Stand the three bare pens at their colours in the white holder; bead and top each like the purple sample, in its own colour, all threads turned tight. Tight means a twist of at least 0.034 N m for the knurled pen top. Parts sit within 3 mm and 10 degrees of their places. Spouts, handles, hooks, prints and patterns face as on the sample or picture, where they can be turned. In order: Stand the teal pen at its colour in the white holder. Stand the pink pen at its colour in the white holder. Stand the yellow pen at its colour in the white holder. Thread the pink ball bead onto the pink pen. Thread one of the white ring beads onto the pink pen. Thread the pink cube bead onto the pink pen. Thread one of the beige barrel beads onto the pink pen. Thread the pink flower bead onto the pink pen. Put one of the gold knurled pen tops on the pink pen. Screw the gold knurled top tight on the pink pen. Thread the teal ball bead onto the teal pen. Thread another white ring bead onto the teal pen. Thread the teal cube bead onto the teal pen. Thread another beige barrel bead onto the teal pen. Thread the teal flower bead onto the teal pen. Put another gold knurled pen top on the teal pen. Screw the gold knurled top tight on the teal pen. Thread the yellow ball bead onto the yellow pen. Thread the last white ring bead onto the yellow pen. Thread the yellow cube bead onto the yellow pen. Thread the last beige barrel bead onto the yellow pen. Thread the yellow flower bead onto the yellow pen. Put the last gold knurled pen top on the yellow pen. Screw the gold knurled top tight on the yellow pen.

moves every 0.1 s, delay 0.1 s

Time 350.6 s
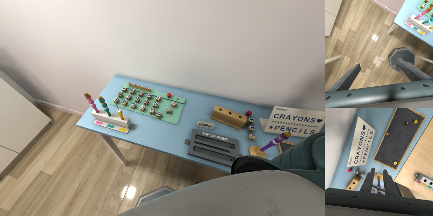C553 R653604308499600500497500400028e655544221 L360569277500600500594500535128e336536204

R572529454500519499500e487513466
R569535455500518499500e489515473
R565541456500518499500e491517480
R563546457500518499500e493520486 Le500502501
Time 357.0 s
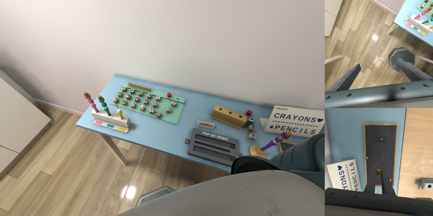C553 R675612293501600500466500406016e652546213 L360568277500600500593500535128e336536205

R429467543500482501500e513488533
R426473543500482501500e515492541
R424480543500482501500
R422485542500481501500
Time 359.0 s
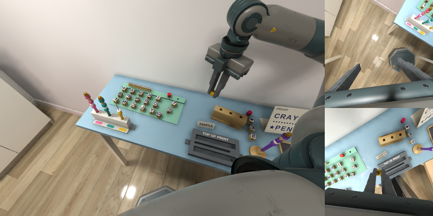C553 R545599342500600500562499421016e627552335 L360568277500600500593500535128e336536203

R411499503500482501500e411490554
R411499502500481501500e411481544 Le500500502
R411499500500481501500e410483536
R412499500501482501500e409485528
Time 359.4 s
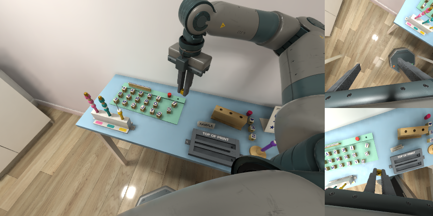C553 R512599343501600499578499438016e590548357 L360568277500600500593500535128e336536203

R412499498501482501500
R412499497501482501500
R412499497500482501500
R413500496500482501500
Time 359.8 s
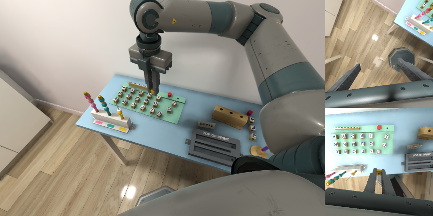C553 R483598343501600500590499455016e560545362 L360568277500600500593500535128e337536203

R419502496500483501500
R428504496500485502500
R446506497501488502500
R464508498501491502500
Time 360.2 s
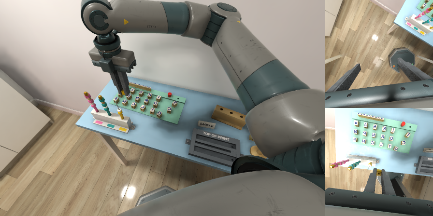C553 R456599341501600500596499473016e536545361 L361568277500600500593500536128e337536203

R482507500
R493504500500498501500
hold
hold
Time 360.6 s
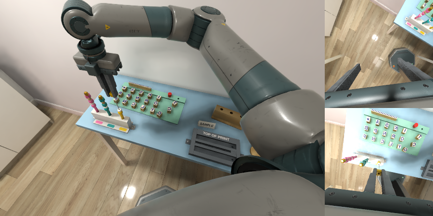C553 R449601341500600500598500479016e531546360 L361567277500600500594500535128e337536204

hold
hold
hold
R503499500
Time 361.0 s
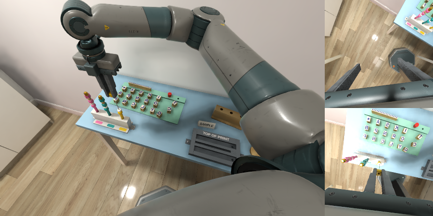C553 R449601341500600500598500479016e531546360 L361568277500600500593500535128e337536204

R504499500
hold
hold
hold
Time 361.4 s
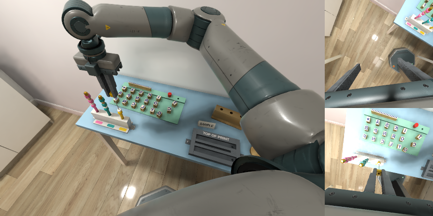C553 R449601341500600500598500479016e531546360 L361568277500600500594500535128e337536203

hold
R502506499
R502512499
R502519499
R502520499
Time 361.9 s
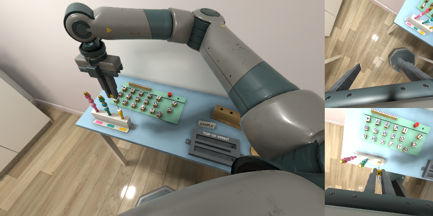C553 R450605341500600500598500479016e532548360 L361568277500600500593500535128e337536204

R502517498
R502512499
R502508499
R502506499
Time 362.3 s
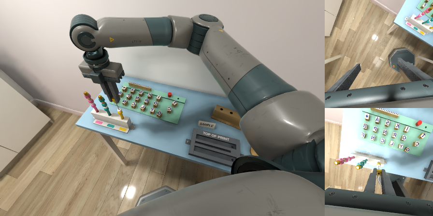C553 R450610341500600500598500479016e532552360 L361568277500600500593500535128e337536203

R501504499
hold
hold
hold
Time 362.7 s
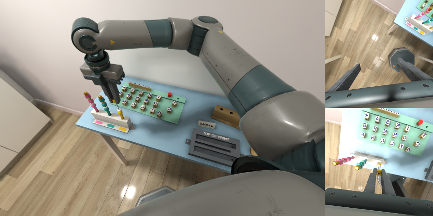C553 R450611341500600500598500479016e532552360 L361568277500600500593500535128e337536203

hold
R502508499
R502518499
R502527499
R501530500
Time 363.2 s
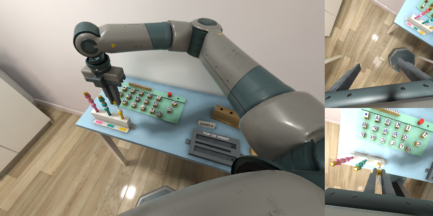C553 R450616341500600500598500479016e532555360 L361568277500600500593500535128e337536204

R501527499
R501523499
R501513499
hold
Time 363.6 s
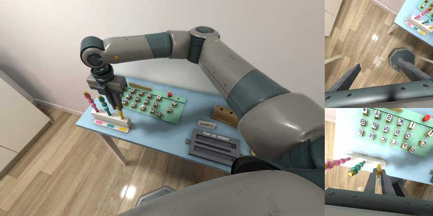C553 R449624341500600500598500479016e532560360 L361568277500600500593500535128e337536203

hold
hold
R502500499500500500511
hold
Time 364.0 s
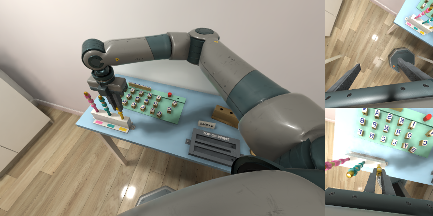C553 R449624341500600500598500479021e532560360 L361568277500600500593500535128e337536204

hold
hold
R501497499
R501488499
R501475500
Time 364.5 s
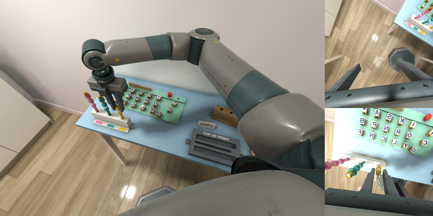C553 R450624341500600500598500479027e532560360 L361568277500600500593500535128e337536203

R503456500
R508443500
R529442500500501500500
R552452501
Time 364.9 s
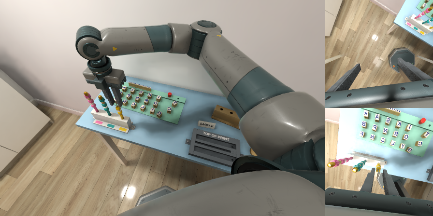C553 R451610341500600500598500479027e534551361 L361568277500600500593500535128e337536203

R575470502500503500500e567483507
R586485503500504500500e579491504
R592495503499506500500
R593499502499506499500
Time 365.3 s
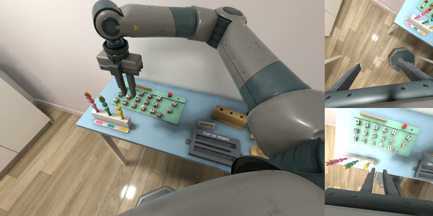C553 R473601342499600501597501475027e559547363 L361568277500600500594500535128e337536203

R592500500499507499500
R592500499500507499500
R593500498500507499500
R594501498499507499500e593503463
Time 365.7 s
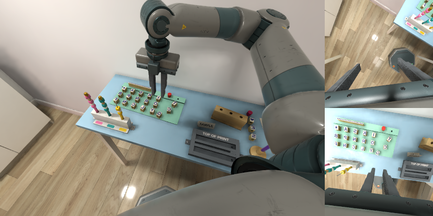C553 R502601343499600501595501468027e589548357 L360568277500600500593500535128e337536203

R594501496499507499500e595501454
R593500495499507499500
R592500494500507499500
R592500492500507499500
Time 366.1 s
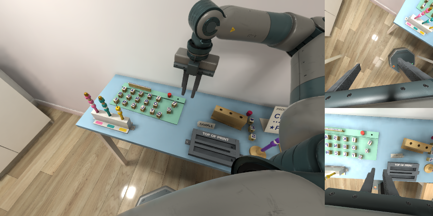C553 R532601343499600500592501461027e620549341 L360568277500600500593500535128e336536203

R591500490500507499500
R591500489500507499500
R591500487500507499500
R590499486500507499500
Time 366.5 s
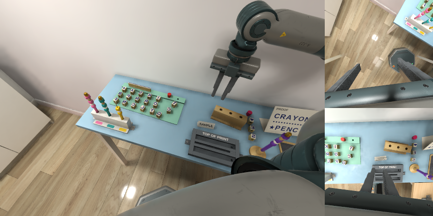C553 R562602340499600500589501454027e645549313 L360568277500600500593500535128e336536203

R590499483500507499500e545496403
R589499482500507499500e536499403
R589499480500507499500
R588500478500507499500
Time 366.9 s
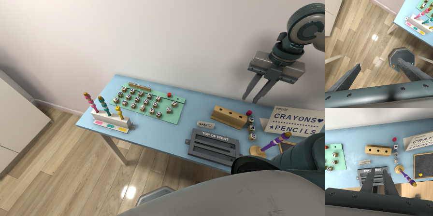C553 R591601336499600500585501447027e659548280 L360568277500600500593500535128e336536204

R588502477500506499500
R587506475500506499500e504499422
R586511475500507499500e500502429
R585517474500507499500e497504435
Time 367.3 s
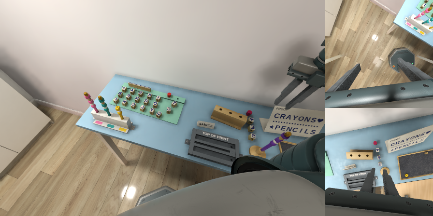C553 R620602329499600500581501441027e661548253 L360568277500600500593500535128e336536204

R582525474500507499500e495505444
R580532473500507499500e493504452
R577540474500507499500e494507460
R574545474500507499500e493508469 Le500502502
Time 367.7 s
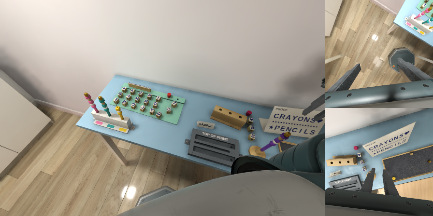C553 R647611321499600500576501434027e659550236 L360569277500600500594500535128e336537204

R571549475500507499500e494510476
R569553474500507499500e496512483 Le500500501
R568554474500506498500e497514490
R567555475500505498500e498517495
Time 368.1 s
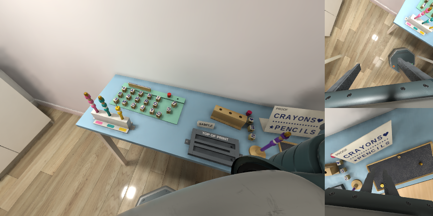C553 R670627313498600500570501429027e658554229 L360568277500600500593500535128e336537204

R560553478e499518500
R550552482501502499500e500520505
R534544489e500518506
R519534495500501499500e500515507
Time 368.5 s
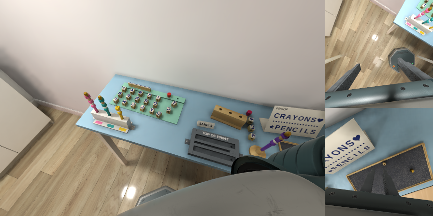C553 R689645305499600500567501426027e657560229 L360568277500600500593500535128e336536205

R507520499e501509507
R502509501
hold
hold
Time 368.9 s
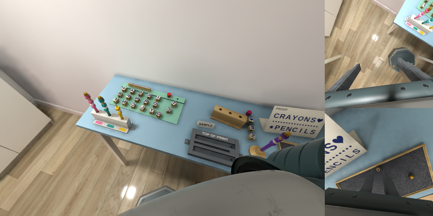C553 R692652305499600500567500426027e657562231 L360568277500600500593500535128e336536204

hold
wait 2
R499499499
R498499499
hold
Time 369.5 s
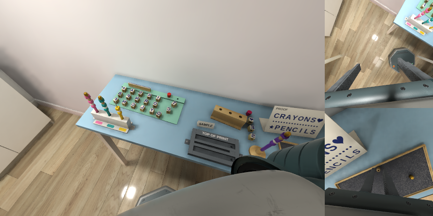C553 R692652305500600500567500426027e657562231 L360568277500600500593500535128e336536204

hold
hold
R499505499
R499511498
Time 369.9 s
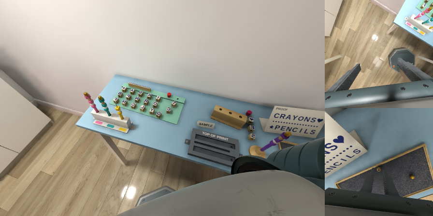C553 R692652305500600500567500426027e657562231 L360568277500600500593500535128e336536204

R499517499
R499518499
R499516499
R500512499
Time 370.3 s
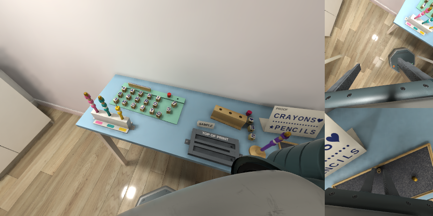C553 R691658305500600500567500426027e657564232 L360568277500600500594500535128e336536204

hold
R500502499
hold
hold
R500499499500500500485
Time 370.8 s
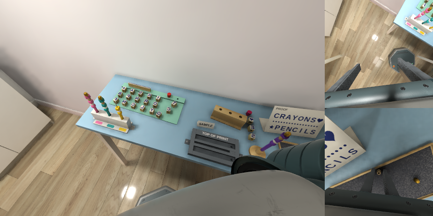C553 R691660305500600500567500426027e657565232 L360568277500600500593500535128e336536204

hold
hold
R500499499501500500496
hold
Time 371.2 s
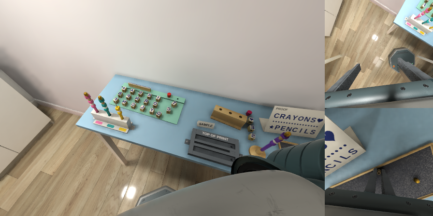C553 R691660305500600500567500426014e657565232 L360568277500600500593500535128e336536204

hold
hold
hold
R499490499e500499498
R498478500e500494496
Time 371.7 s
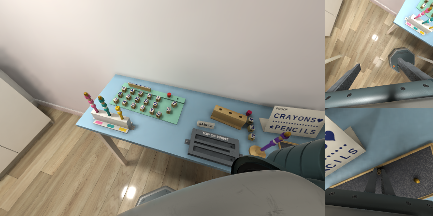C553 R691660305500600500567501426014e657565232 L360568277500600500593500535128e336536204

R491462502e500487493
R480450506e500479491
R464443512500498500500e500478492
R450442517499497500500e501477497
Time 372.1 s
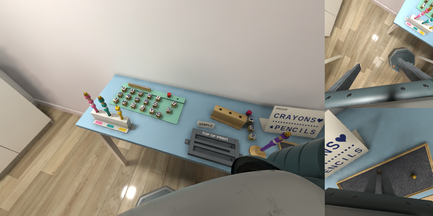C553 R688648306500600501567501426014e657559229 L360568277500600500593500535128e335536205

R441443521499496500500e501481500
R436446523499495500500e502482506
R435447523500494501500e503485511 Le500498499
R434448523500494501500e505487517
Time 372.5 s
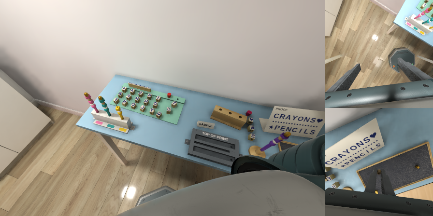C553 R672633312501600500570499428014e658556229 L360569277500600500593500535128e336537204

R432450522500494501500
R430451523500493501500
R427456523500493501500
R425462523499493501500e507495547
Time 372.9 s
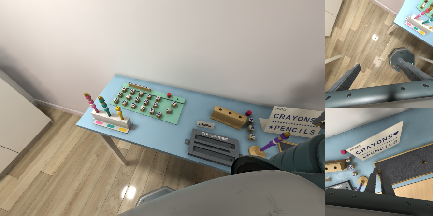C553 R647613321501600501575499434014e660549238 L360569277500600500593500536128e336537204

R422469523499494501500e507499554
R420475523500494501500e504502563
R418482523500494501500
R416488522500494501500
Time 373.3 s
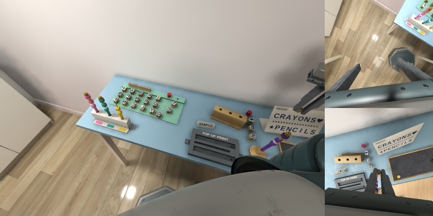C553 R622603328501600500579499439014e661548257 L360568277500600500593500535128e336537204

R415493520500494501500
R414496519500493501500
R414499517500493502500
R414499516500493502500
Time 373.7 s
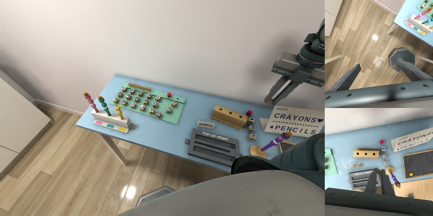C553 R595600335502600500584499445014e657548285 L360568277500600500593500535128e336536204

R414500514500494502500
R413500512500494501500e450504596
R413499511500494501500e441502593
R413499509500494501500e434500588
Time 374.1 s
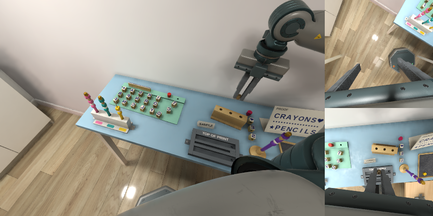C553 R566601340501600500587500451014e642549317 L360568277500600500593500535128e336536204

R414499507500494501500e428499581
R414499506500494501500e422499574
R414499504500494501500e415499567
R413499503500494501500e414499559
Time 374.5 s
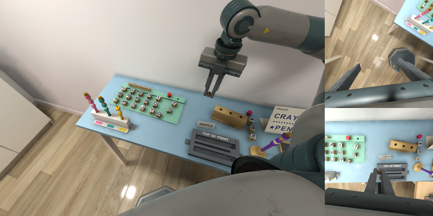C553 R542601342501600500590499457014e624549337 L360568277500600500593500535128e336536204

R413499502500494501500
R414500501501494501500
R414500500501493501500
R414499498501493501500
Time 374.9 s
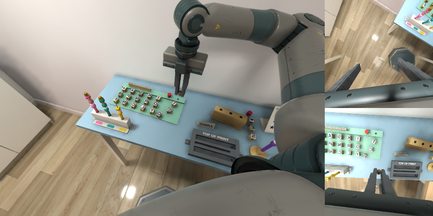C553 R509601343501600500593499464014e588548357 L360568277500600500593500535128e336537203

R414499498500494501500e409496519
R415499497500494501500 Le500499501
R415500497501494501500
R416499496501494501500
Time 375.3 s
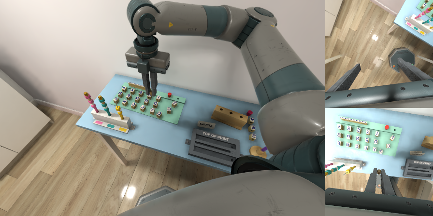C553 R481600342501600499596499471014e558546363 L360568277500600500593500536128e337536203

R422501496501494501500
R431503497500495501500
R449506498500496502500
R467509499501497502500
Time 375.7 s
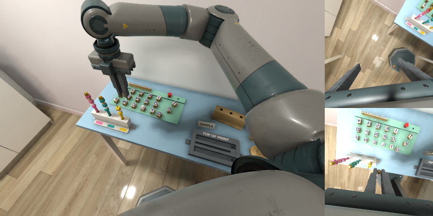C553 R456601341502600500597498477014e535546361 L361568277500600500593500536128e337536203

R484507500
hold
hold
hold
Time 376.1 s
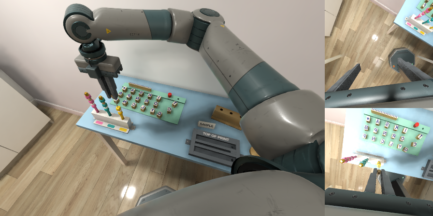C553 R449604341500600500598500479014e531548360 L361568277500600500593500535128e337536203

hold
hold
hold
hold
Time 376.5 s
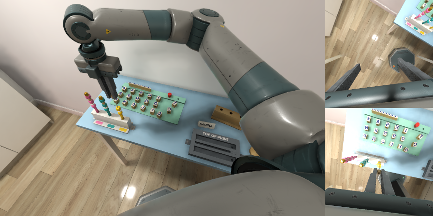C553 R449604341500600500598500479014e531548360 L361568277500600500593500536128e337536203

R503499499
R503499499
hold
hold
hold
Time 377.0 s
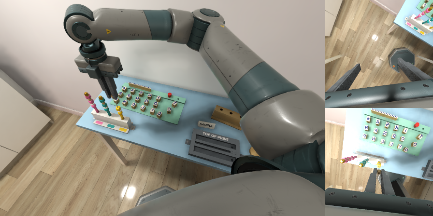C553 R449604341500600500598500479014e531548360 L361568277500600500593500535128e337536203

R502507499
R502514499
R503517499
R502515500
R502512500500500500500
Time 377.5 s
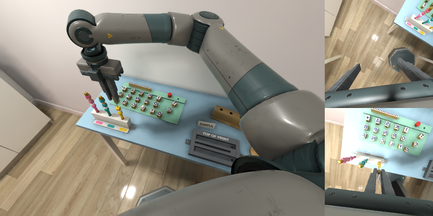C553 R449608341500600500598500479014e532551360 L361568277500600500593500535128e337536203

R501509499
R501505499
hold
hold
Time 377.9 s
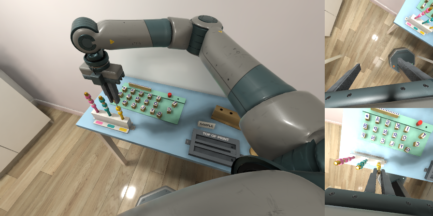C553 R449611341500600500598500479014e532552360 L361568277500600500593500535128e337536203

hold
R502505499
R502511499
R502518499
R502520499
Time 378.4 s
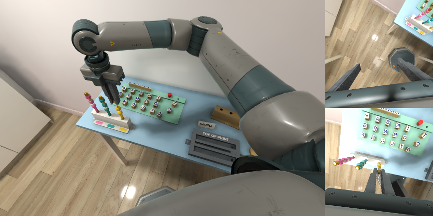C553 R449613341500600500598500479014e532554360 L361568277500600500593500535128e337536203

R502517499
R502513499
hold
hold
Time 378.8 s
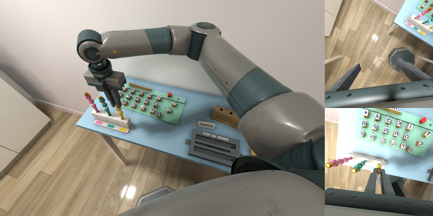C553 R450619341500600500598500479014e532557360 L361568277500600500593500535128e337536203

R501500499
hold
hold
R501499499500500500518
